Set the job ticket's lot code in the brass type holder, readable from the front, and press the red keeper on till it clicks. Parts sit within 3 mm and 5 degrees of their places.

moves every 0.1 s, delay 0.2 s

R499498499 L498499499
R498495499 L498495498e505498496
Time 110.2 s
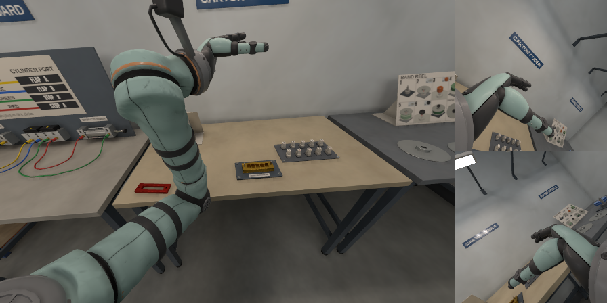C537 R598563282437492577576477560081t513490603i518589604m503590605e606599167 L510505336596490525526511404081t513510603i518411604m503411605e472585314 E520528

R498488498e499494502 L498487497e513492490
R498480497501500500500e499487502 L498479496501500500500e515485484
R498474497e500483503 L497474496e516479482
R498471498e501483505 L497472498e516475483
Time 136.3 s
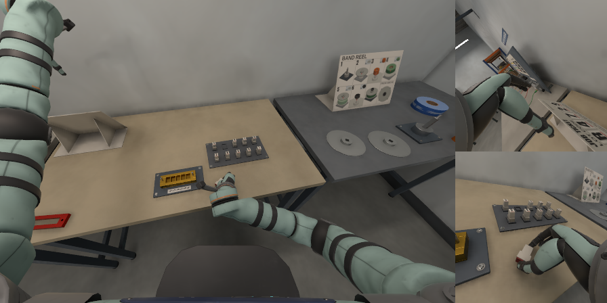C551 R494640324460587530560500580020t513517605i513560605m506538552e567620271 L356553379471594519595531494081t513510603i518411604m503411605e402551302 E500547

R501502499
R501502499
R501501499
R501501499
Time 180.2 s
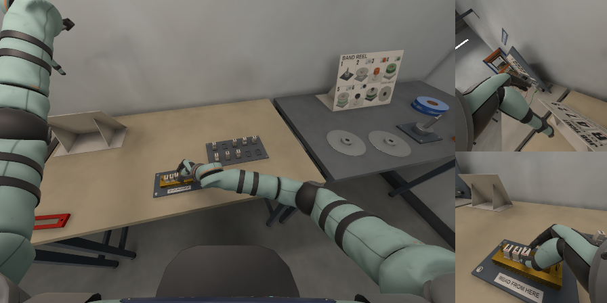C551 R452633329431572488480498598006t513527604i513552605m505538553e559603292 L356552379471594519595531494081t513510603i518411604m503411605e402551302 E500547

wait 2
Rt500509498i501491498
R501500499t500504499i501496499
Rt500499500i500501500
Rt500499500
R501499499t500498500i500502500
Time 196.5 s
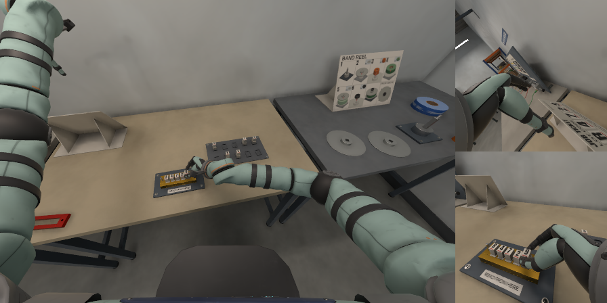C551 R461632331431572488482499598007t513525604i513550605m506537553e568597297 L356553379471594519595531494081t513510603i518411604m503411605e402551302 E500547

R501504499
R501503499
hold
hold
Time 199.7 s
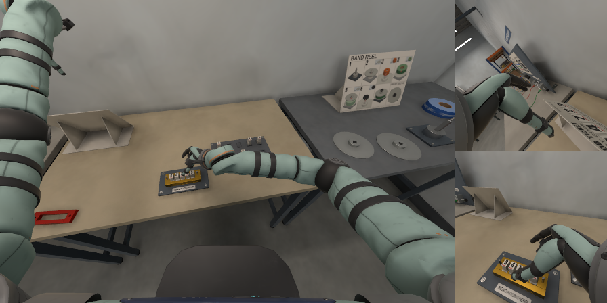C551 R460617331431571488482499598046t513500605i513579606m505537562e566589301 L356551379470594519595532494081t513510603i518411604m503411605e399551302 E500547

B495553568
B495556571
B495555571
B495552567
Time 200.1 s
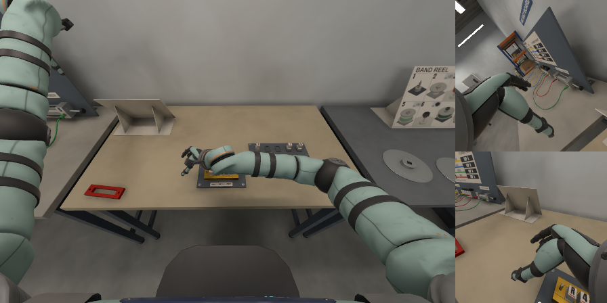C551 R461617331431572487482499598046t513500605i513579606m505537562e569589300 L356553379471594519595531494081t513510603i518411604m503411605e402551301 E500547

B496548561
B497540552
B497531541
B498521527
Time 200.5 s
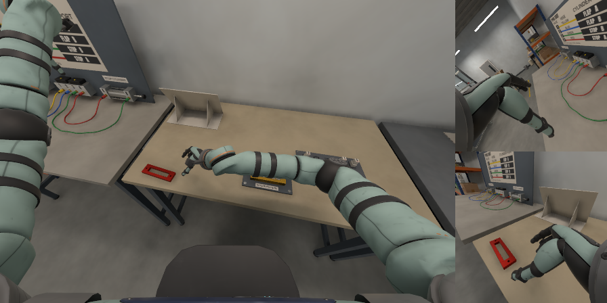C551 R462617331432572488482499598046t513500605i513579606m505537562e571590301 L357553379471594519595530494081t513510603i518411604m503411605e403551302 E500547

R505498499 B500510512
hold
hold
hold
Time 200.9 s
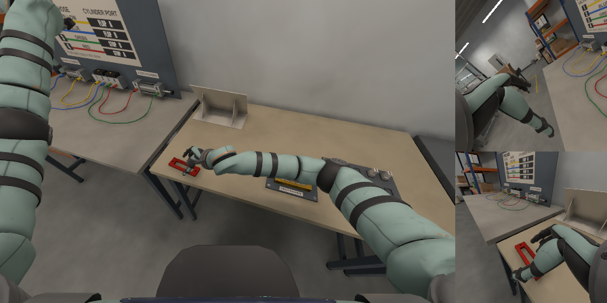C551 R463617331432572488482499598046t513500605i513579606m505537562e572590301 L358553379471594519595530494081t513510603i518411604m503411605e405551303 E500547

hold
hold
hold
hold
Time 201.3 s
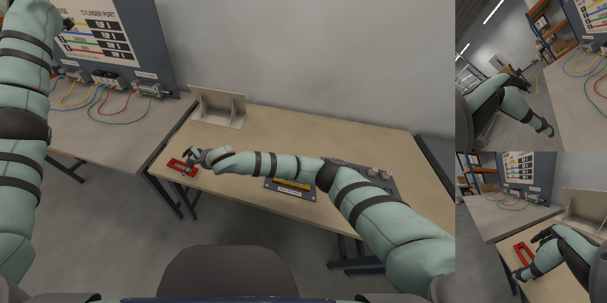C551 R461617331431572488482499598046t513500605i513579606m505537562e568589301 L356552379471594519595531494081t513510603i518411604m503411605e401551302 E500547

hold
hold
R499500501500503500500
R495501504500507499500
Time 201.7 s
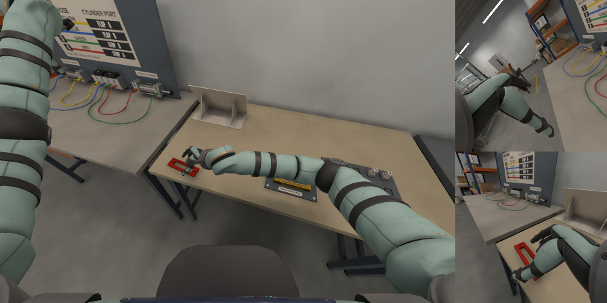C551 R461617331431572488482499598046t513500605i513579606m505537562e569589301 L357552379471594519595531494081t513510603i518411604m503411605e402551302 E500547

R493503506500511498500
R492505508500514498500
R491506510500516499500
R490508511500517498500
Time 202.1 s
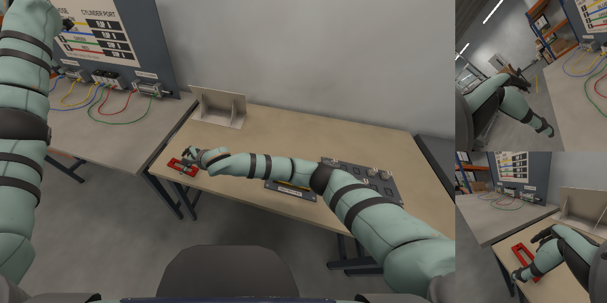C551 R459618333432573494491500600046t513500605i513579606m505537562e565592300 L356552379471594519595531494081t513510603i518411604m503411605e402551302 E500547

R490509511500517498500
R489510510500517498500e468505492
R490512510500517498500e468502492
R491514509500516498500e470498494
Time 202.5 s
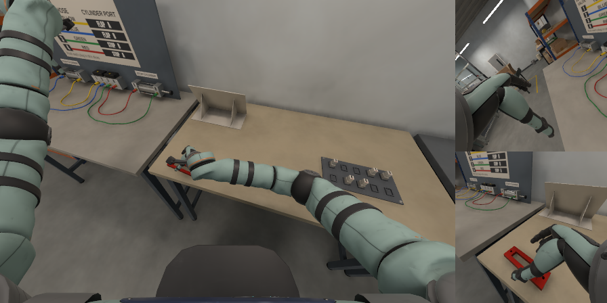C551 R454623339434575510515501599046t513500605i513579606m505537562e553597296 L356552379471594519595531494081t513510603i518411604m503411605e402551302 E500547

R494516506501512498500e477494498
R497515504501507499500e485492501
R499510502500504500500e492492503
R501506500e496493503
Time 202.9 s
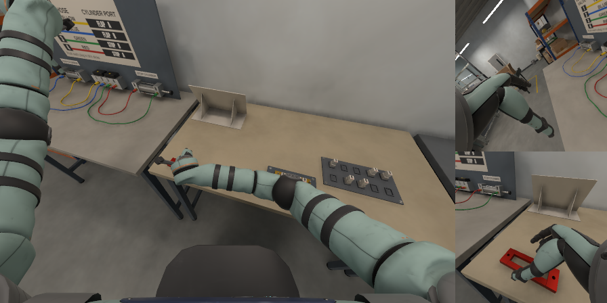C551 R451630344440577524537500593046t513500605i513579606m505537562e541597294 L357553379471594519595531494081t513510603i518411604m503411605e403551302 E500547

R501504499e498495503
R501503499e498495503
Re499496502
hold
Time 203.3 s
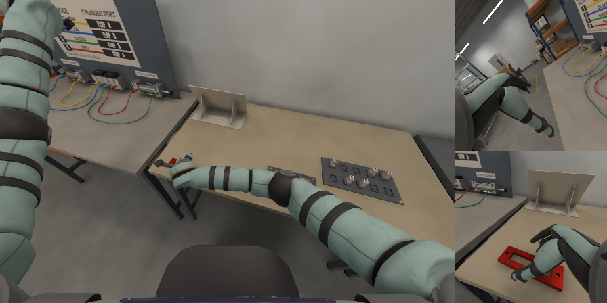C551 R450634345441576526540500592046t513500605i513579606m505537562e539594295 L357552379471594519595531494081t513510603i518411604m503411605e402551302 E500547

hold
hold
R504502499t500504500i500497500
R506507499500501500500e501498502
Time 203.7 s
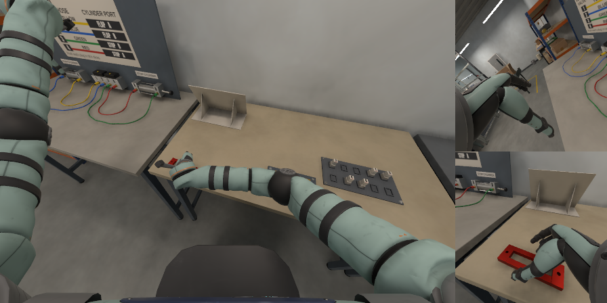C551 R450635345441577526540500592046t513500605i513579606m505537562e539594296 L357553379471594519595531494081t513510603i518411604m503411605e402551302 E500547

R506510499500502500500t500504500i500497500e500495504
R506511500t500504500i500497500e499497502
R504510500t500504500e498498501
R502507499t500504500i500497500e497497501
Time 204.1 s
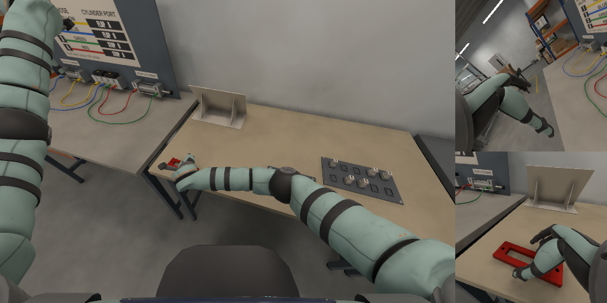C551 R452638345441577527542500591040t513504605i513576606m505537562e539593296 L357552379471594519595531494081t513510603i518411604m503411605e402551302 E500547

R501504499i500497500e497498500
R501502499t500503500e497499499
Rt500503500i500497500
Rt500504500i500497500
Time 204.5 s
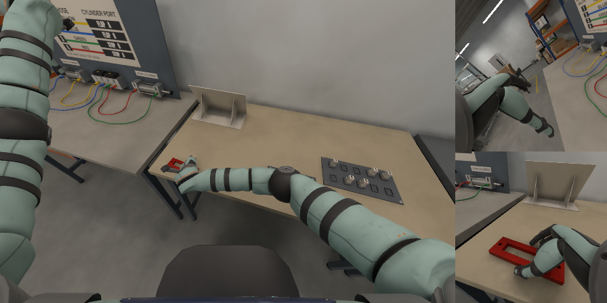C551 R452642345442577527542500591034t513508605i513572606m505537562e539592297 L357552379471594519595531494081t513510603i518411604m503411605e402551302 E500547

Ri500497500
R501499499t500504500i500497500
Ri500496500
Rt499499500
Ri499496500
Ri499495500
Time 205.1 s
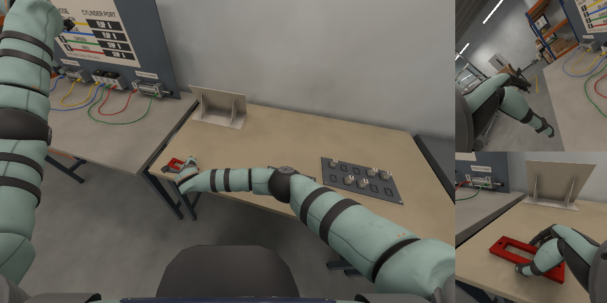C551 R452642345442577527542500591029t514512605i513569606m505537562e539592297 L357553379471594519595531494081t513510603i518411604m503411605e402551302 E500547

Ri499495500
Ri500494500
Rt500506500i501493499
R501498498t501516498i502485497m500500498
R501489498t501525495i502477494m500500497e501502500
R501478499t501522495i502480494e503504499
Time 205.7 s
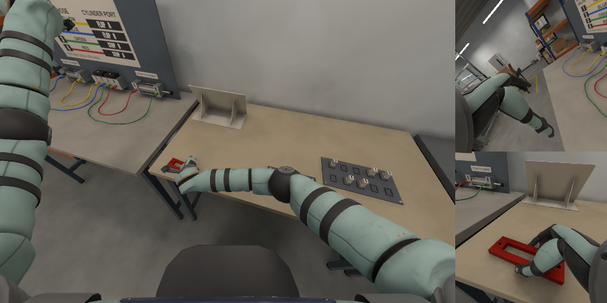C551 R452642345442577527542500591027t513511605i513564606m505537562e539592297 L357553379471594519595531494081t513510603i518411604m503411605e402551302 E500547

R502466499t501514498i501487497m500500497e505498503
R506458499t501511499i501489498e508492508
R514461497t501514498i501486497m500500497e516493509
R524468495t502517497i502484496e525497508
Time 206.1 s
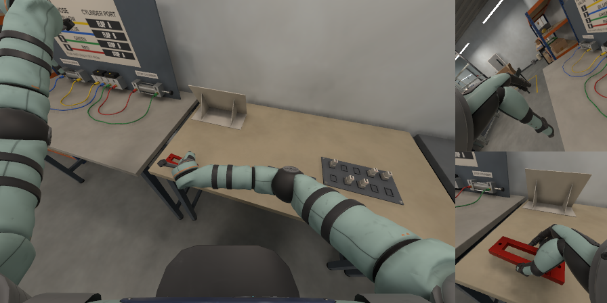C551 R453632345442577526542500591025t512512605i513563605m505537559e541593297 L357553379471594519595531494081t513510603i518411604m503411605e402551302 E500547

R537478494501499500500t502520496i502481495m500500497e537501506
R548486492500498500500t502523495i503479494e546511498
R553492491500498500500t502525494i503477494m500500498e549521487
R555497491500498500500m500500498
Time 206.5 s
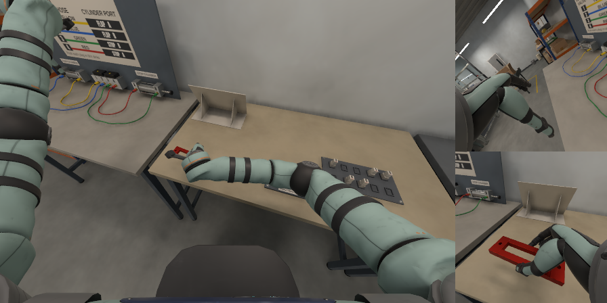C551 R466620343441577526541500591025t513512605i512563605m505537555e553592300 L357552379471594519595531494081t513510603i518411604m503411605e403551302 E500547

R555499491m500501498
R554500490500498500500e554498486
R554500490e555491485
R555499491500498500500e555487482
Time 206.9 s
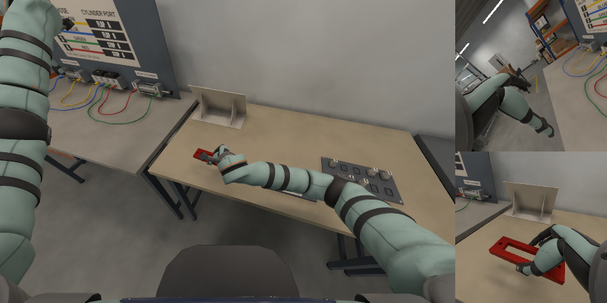C551 R489619339440577524538500592025t513513604i513563605m505538553e575598294 L356552379471594519595531494081t513510603i518411604m503411605e402551302 E500547

R555499491e554483478
R555499491500498500500e553479474
R555499490e551474471
R555500490499498500500e548470467
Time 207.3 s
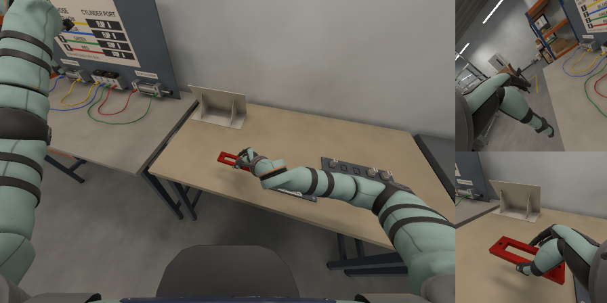C551 R512619335440576523535500594025t513513604i512564605m505538553e600593285 L356553379471594519595531494081t513510603i518411604m503411605e402551302 E500547

R555499491e543465465
R554499491500498500500e538461463
R553500490500498500500e532460463
R551500491500498500500
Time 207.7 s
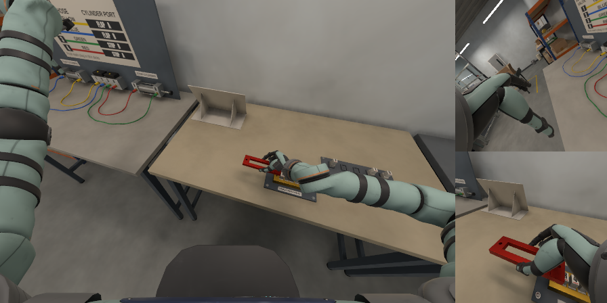C551 R536619331439576521533500594025t513513604i512564605m505538553e621580271 L356552379471594519595531494081t513510603i518411604m503411605e402551302 E500547

R546502492
R540505493500499500500
R528511494
R516515497
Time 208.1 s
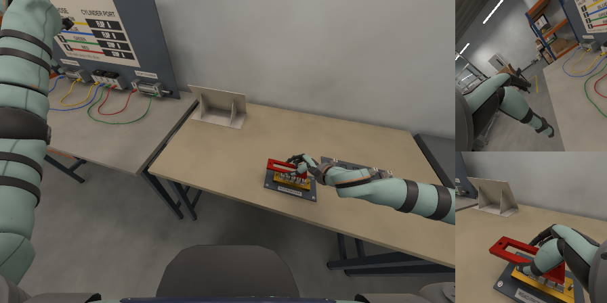C551 R557620328438576520530500595025t513513604i512564605m505538553e632563255 L356552379471594519595531494081t513510603i518411604m503411605e402551302 E500547

R507514498500500499500
R502512499
R500506499
hold
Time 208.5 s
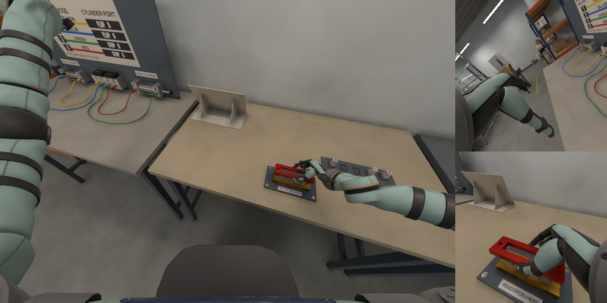C551 R564626327439577519529500596025t513513604i512564605m505538553e633562250 L356552379471594519595531494081t513510603i518411604m503411605e402551302 E500547

hold
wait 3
R499498499
hold
R499499499
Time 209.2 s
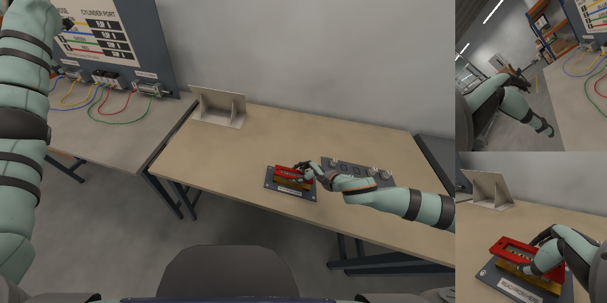C551 R564628327439577519530500595025t513513604i512564605m505538553e633564250 L356552379471594519595531494081t513510603i518411604m503411605e402551302 E500547

hold
R500498499
hold
R503498497
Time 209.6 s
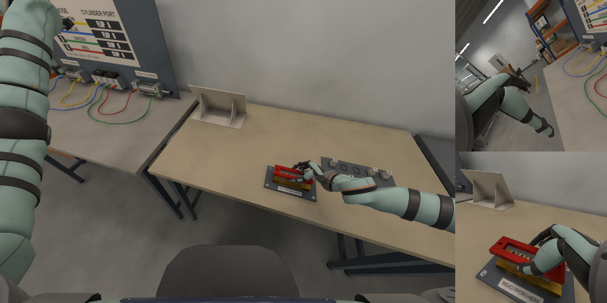C551 R564628327439577519530500595025t513513604i512564605m505538553e633564250 L356552379471594519595531494081t513510603i518411604m503411605e402551302 E500547

R505498496
R504498496501500500500
R502499498
R500500499
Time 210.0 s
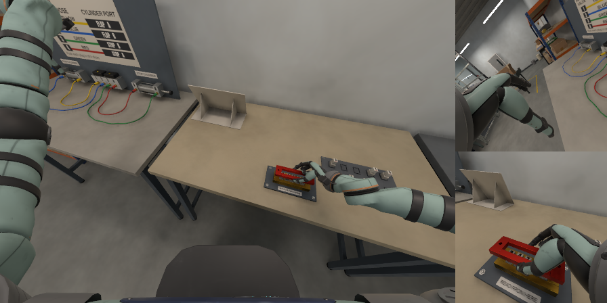C551 R565627326439577519530500595025t513513604i512564605m505538553e633563249 L356552379471594519595531494081t513510603i518411604m503411605e402551302 E500547

R500500499
hold
hold
hold
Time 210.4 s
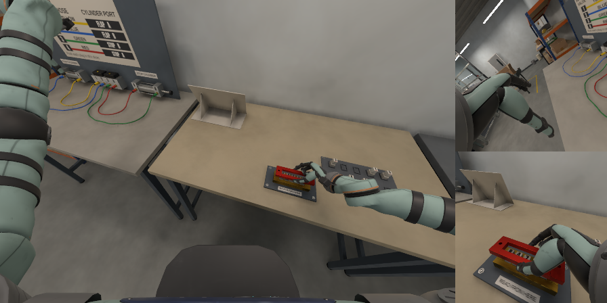C551 R565628326439577520530499595025t513513604i512564605m505538553e633564248 L356552379471594519595531494081t513510603i518411604m503411605e402551302 E500547

R500499499
R500501499500501500500
R500502499
R500502499
R500501499
R500501498
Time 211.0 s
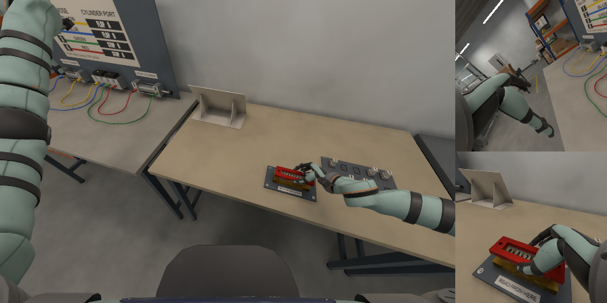C551 R565629326439577520531499595025t513513604i512564605m505538553e633565248 L356552379471594519595531494081t513510603i518411604m503411605e402551302 E500547

R500501498
hold
hold
hold
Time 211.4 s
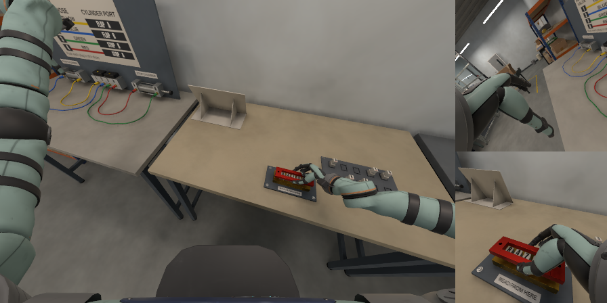C551 R565630326439577520530499595025t513513604i512564605m505538553e633566248 L356552379471594519595531494081t513510603i518411604m503411605e402551302 E500547

R500500499
R500502499
R500503499
R500504499
R500504499
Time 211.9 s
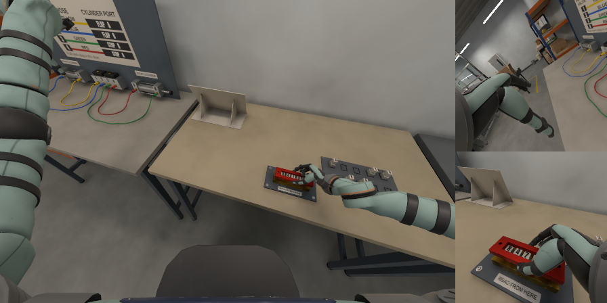C551 R565631326439577520531499595025t513513604i512564605m505538553e633567248 L356552379471594519595531494081t513510603i518411604m503411605e402551302 E500547

R500504499
R500504499
R500502498
R500500498
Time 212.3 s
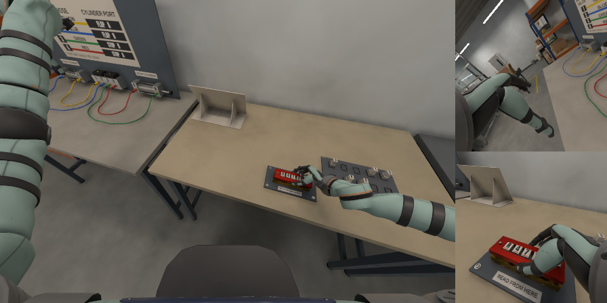C551 R565634326439577520530499595025t513513604i512564605m505538553e633569248 L356552379471594519595531494081t513510603i518411604m503411605e402551302 E500547

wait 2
R500500499t501513498i502486497
Rt500501500i500499500
Rt500499500i500501500
Rt500499500i500501500
Rt500498500i500501500
R500498499t500498500i500502500
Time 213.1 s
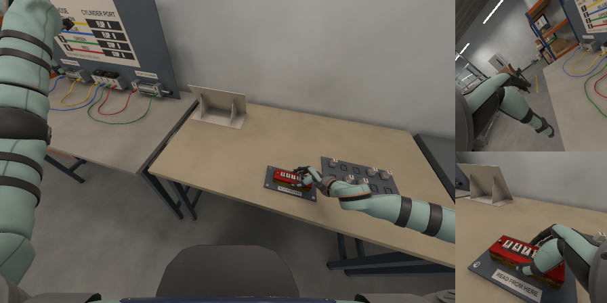C551 R565635326439577520530499595028t513512604i513566606m505538553e633570248 L356552379471594519595531494081t513510603i518411604m503411605e402551302 E500547

R500493499t500496500i500503500
R500488498t500498500e501488504
R500486498499500500500i500501500m500499504e502486503
R500487499t500501500m500500505e501489503
R500492499m500500505
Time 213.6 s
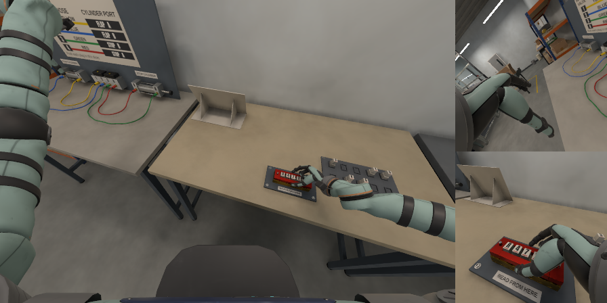C551 R565633326439577520531499595032t513509604i513568606m505538553e633567248 L356552379471594519595531494081t513510603i518411604m503411605e402551302 E500547

R500496499t499501500m500500505
Rm500499504
Rm500499504
Rt500503500i500497500
